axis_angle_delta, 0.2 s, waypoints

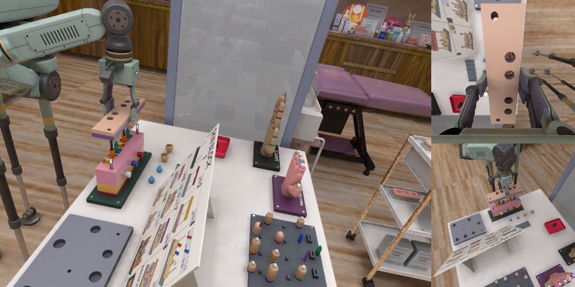R 625 -159 234, 1 -1 -100, -100 -9 0, 56. Camera 986 -801 622, -12 84 -53, 96 23 14

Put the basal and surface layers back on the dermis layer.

position: -0.5 0.6 -0.5; rotation: 0.91 0.41 -0.02 0.5; gripper: 4.7
